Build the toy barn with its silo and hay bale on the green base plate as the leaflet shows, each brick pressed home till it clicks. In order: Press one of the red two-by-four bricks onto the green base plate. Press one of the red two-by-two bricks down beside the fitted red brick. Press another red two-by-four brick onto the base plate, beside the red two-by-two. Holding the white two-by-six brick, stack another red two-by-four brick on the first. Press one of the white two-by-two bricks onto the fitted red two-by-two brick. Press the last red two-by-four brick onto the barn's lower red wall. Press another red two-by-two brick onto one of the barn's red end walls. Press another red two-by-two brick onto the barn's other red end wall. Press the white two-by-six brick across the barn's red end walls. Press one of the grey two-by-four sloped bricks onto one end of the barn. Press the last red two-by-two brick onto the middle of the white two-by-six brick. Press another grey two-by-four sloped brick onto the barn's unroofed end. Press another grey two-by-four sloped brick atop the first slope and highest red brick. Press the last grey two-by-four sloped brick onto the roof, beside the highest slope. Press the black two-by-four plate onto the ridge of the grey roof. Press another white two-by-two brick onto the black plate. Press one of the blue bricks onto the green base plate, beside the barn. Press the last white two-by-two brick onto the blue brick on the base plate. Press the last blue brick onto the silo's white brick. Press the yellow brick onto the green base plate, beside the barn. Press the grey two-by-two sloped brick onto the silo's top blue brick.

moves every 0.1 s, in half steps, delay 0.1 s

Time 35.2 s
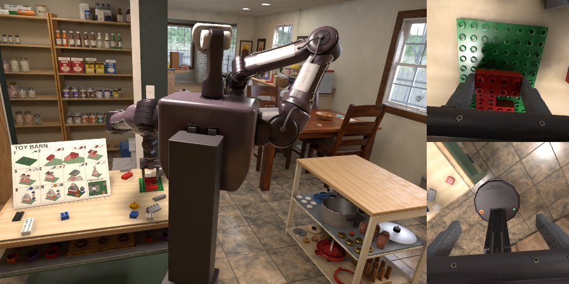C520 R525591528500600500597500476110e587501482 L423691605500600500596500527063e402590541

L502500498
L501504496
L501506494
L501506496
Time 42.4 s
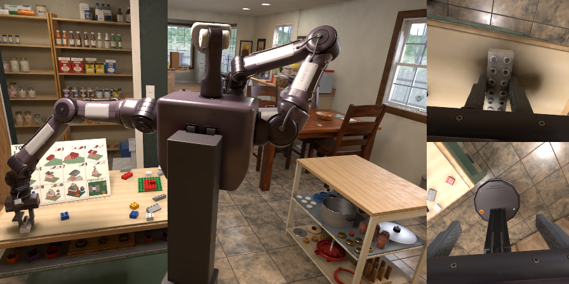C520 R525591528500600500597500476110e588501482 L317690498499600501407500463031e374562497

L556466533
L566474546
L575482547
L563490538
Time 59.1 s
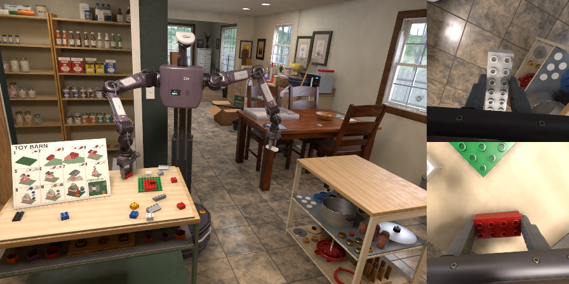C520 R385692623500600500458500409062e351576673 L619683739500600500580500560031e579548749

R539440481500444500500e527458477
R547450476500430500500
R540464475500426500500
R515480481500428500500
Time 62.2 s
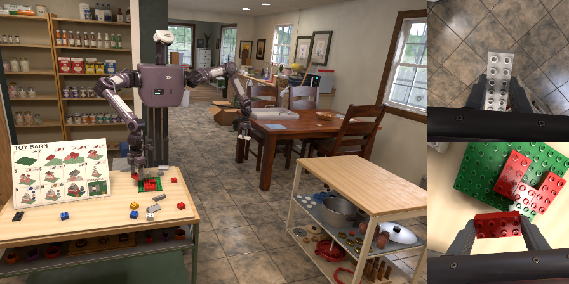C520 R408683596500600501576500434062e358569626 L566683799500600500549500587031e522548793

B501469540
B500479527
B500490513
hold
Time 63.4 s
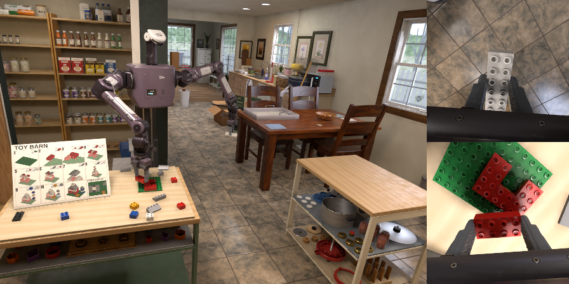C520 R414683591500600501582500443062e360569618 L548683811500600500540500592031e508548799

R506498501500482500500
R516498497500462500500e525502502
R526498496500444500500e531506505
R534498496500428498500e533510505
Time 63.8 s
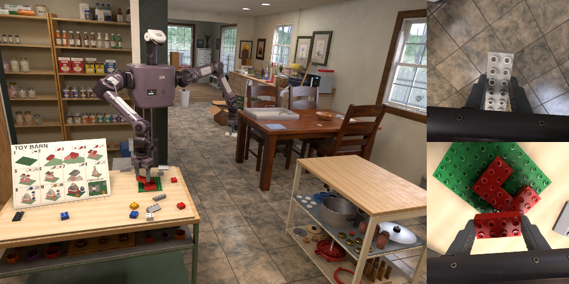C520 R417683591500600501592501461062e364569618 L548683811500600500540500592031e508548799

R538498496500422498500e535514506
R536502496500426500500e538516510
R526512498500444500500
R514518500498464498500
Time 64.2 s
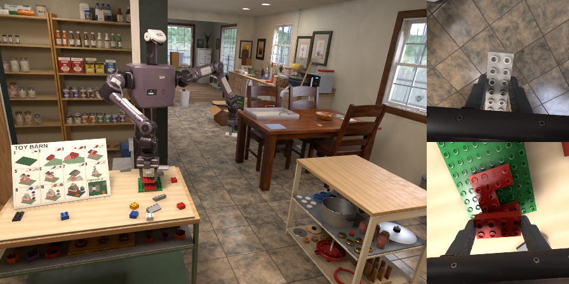C520 R425684590500600501599500516062e372572620 L548683811500600500540500592031e508548799

R504512501498482498500
hold
hold
R498498500
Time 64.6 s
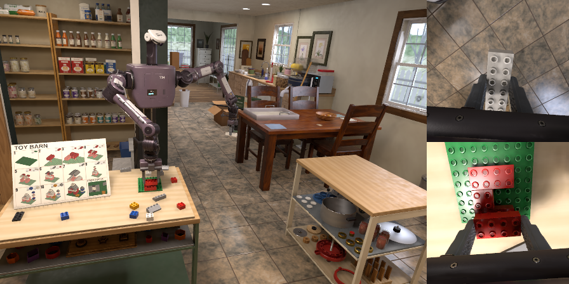C520 R426686589500600500596500527062e373573620 L548683811500600500540500592031e508548799

hold
R498500500
R492504499502502500500
R489506498502504500500
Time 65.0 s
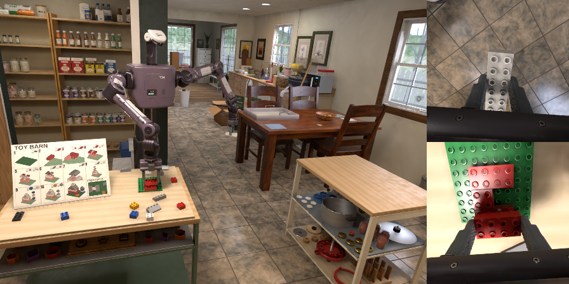C520 R427686589500600500596500527062e373573620 L548683811500600500540500592031e508548799

R492506499
R494506501
R496504501
R498502500
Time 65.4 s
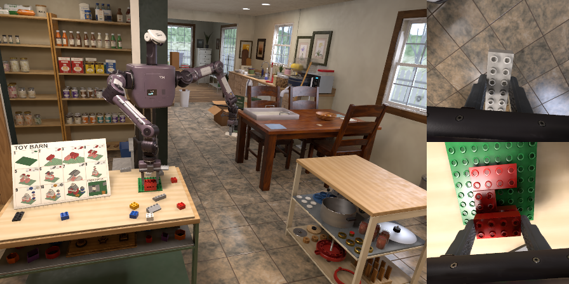C520 R425688589500600501597500525062e373574620 L548683811500600500540500592031e508548799

R498504502
R498506502
R498510502e505520503
R496518503e501524504
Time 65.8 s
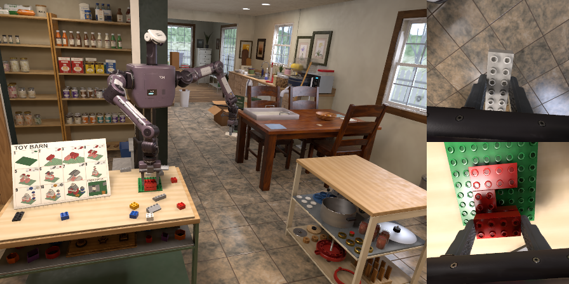C520 R426688589500600501597500525062e373576620 L548683811500600500540500592031e508548799

R496524503e505522505
R496530503
R496532503
hold
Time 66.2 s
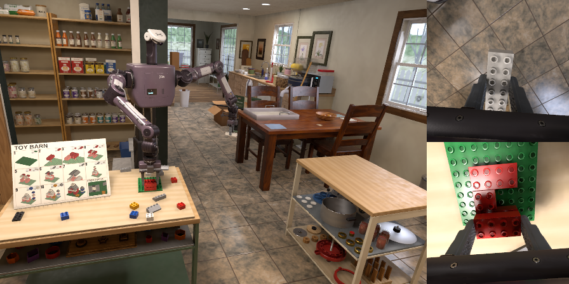C520 R426688589500600500597500525062e374577621 L548683811500600500540500592031e508548799

hold
R496518503
R496504503
R496492503
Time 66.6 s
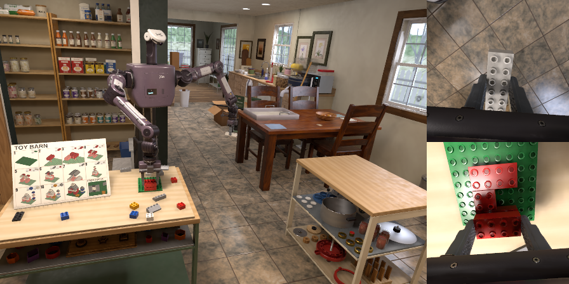C520 R426688589500600500597500525062e373577620 L548683811500600500540500592031e508548799

R496484503
R497482505
hold
hold
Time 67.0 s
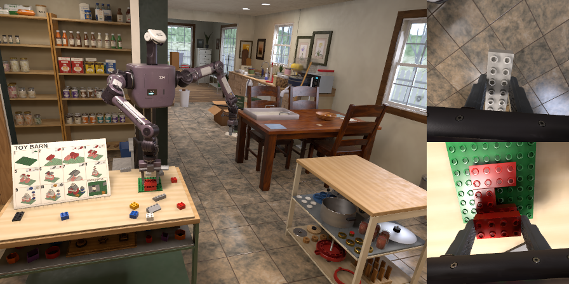C520 R426686589500600501597500526062e371575620 L548683811500600500540500592031e508548799

hold
hold
hold
R496504501
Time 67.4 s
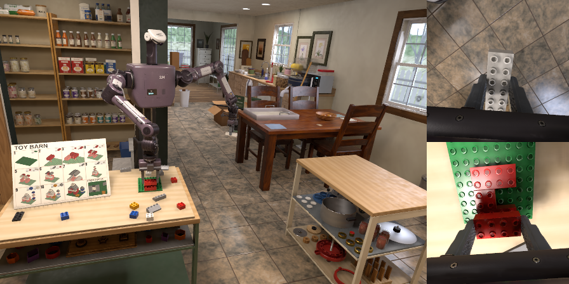C520 R426686589500600501597500526062e371575620 L548683811500600500540500592031e508548799

R494508501
R494508501
R498506500
R498504500
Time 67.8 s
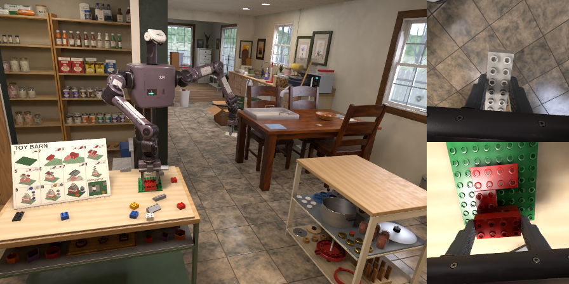C520 R425688589500600501597500525062e372576620 L548683811500600500540500592031e508548799

R498504500
R496504501
R496506501498500500500
R496510501
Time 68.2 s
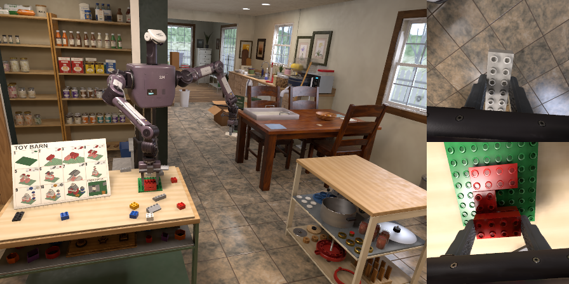C520 R425689589500600501597500525062e372577620 L548683811500600500540500592031e508548799

R496516501
R496524501
R496530501
hold
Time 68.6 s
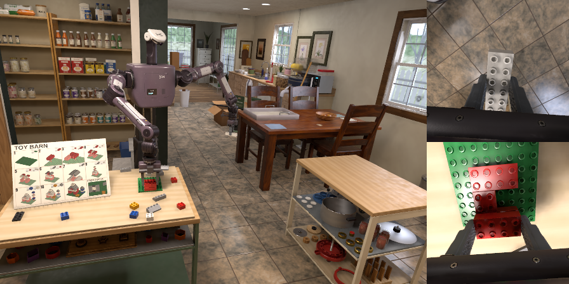C520 R425690589500600500597500525062e373578621 L548683811500600500540500592031e508548799

hold
hold
R496514501
R496504501502500500514
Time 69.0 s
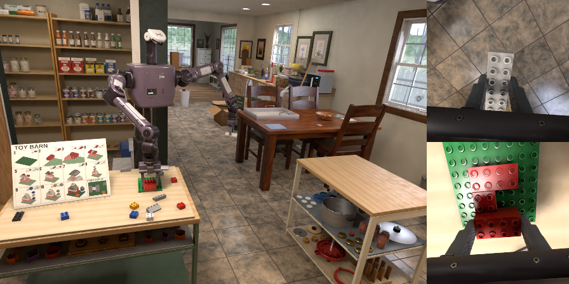C520 R425689589500600500597500525062e373578621 L548683811500600500540500592031e508548799

R496502501
hold
hold
hold
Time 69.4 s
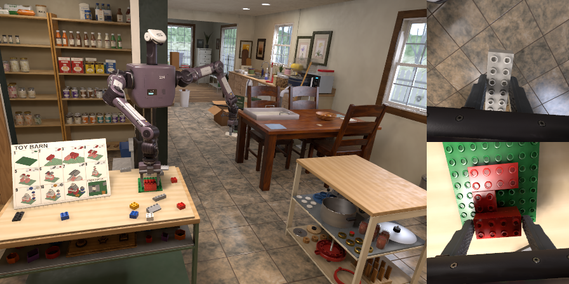C520 R425690589500600501597500525076e373578620 L548683810500600500540500592031e508548799

hold
R498492502
R498472502
R498450511500506500474
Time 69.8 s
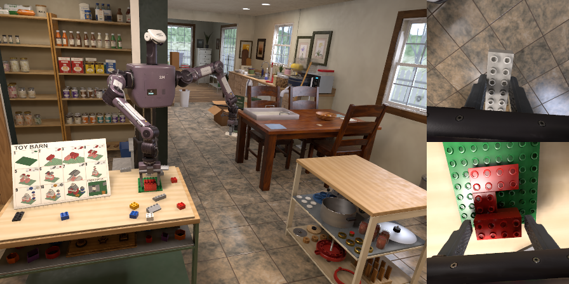C520 R425689589500600501597500525076e371576620 L548683811500600500540500592031e508548799

R498448551500530500500
R501458593500552500500
R501476615500564500500e469502495
R496492622500572500500e478514500
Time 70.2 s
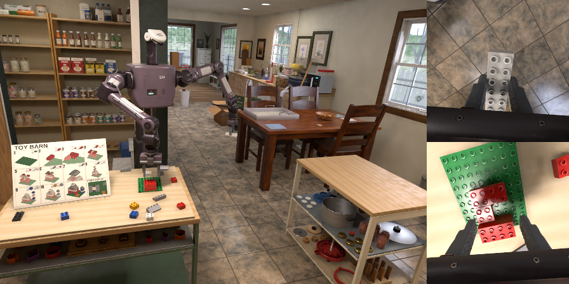C520 R426679603500600500600500498050e362572618 L548683811500600500540500592031e508548799

R475500620500578500500e468524501
R449502608500582500500e450522502
R419504588502580500500e428522506
R398502568502574500500e411512511
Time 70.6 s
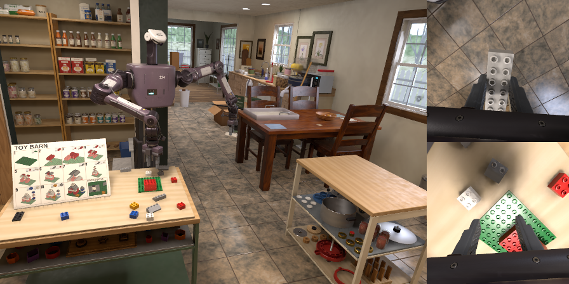C520 R419678628500600499581499442050e350577619 L548683811500600500540500592031e508548799

R383504550502566500500
R378504534502558500500
R378504520502548502500
R378504508500536502500
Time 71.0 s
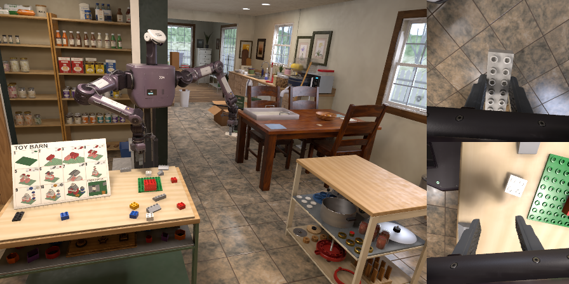C520 R393679638501600500544500410050e324577626 L548683811500600500540500592031e508548799

R377504492500524500500
R375504480500512500500
R376504474500504500500
R377504470
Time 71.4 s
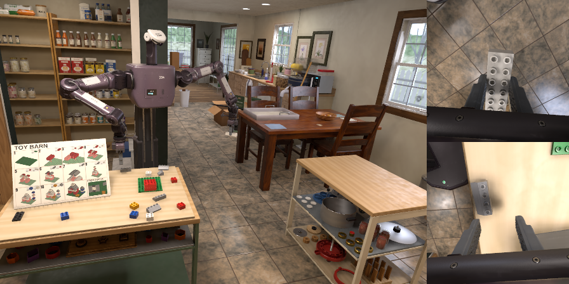C520 R366680635500600500530500404050e300571644 L548683811500600500540500592031e508548799

R379504465
R381506465
R385514468
R394526471e480492540 Le500500500
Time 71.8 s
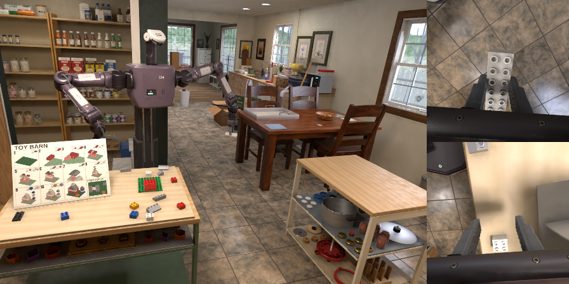C520 R339681628500600500529500404050e289566660 L548683811500600500540500592031e508548799

R426536482
R464538490
R485524496
R496508501
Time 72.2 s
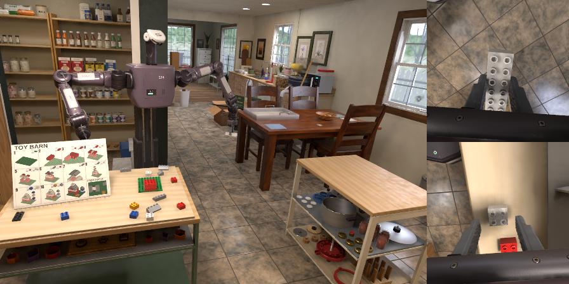C520 R326689624500600500530500404050e289566661 L548683811500600500540500592031e508548799

hold
hold
hold
hold
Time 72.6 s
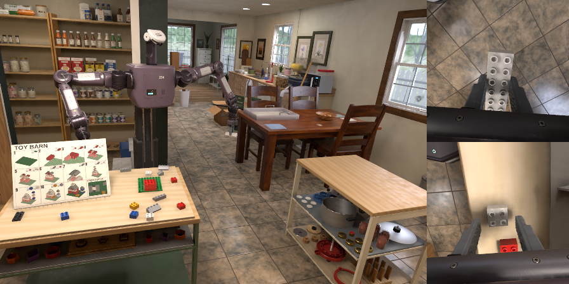C520 R326689624500600500530500404050e289566661 L548683811500600500540500592031e508548799

R500500500
hold
R500500500
hold
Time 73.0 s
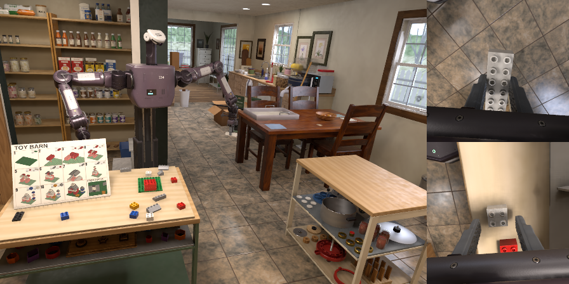C520 R326689624500600500530500404050e289566660 L548683811500600500540500592031e508548799

hold
R500512502500502500500
R501526504
R500530502
R498524502500500500460
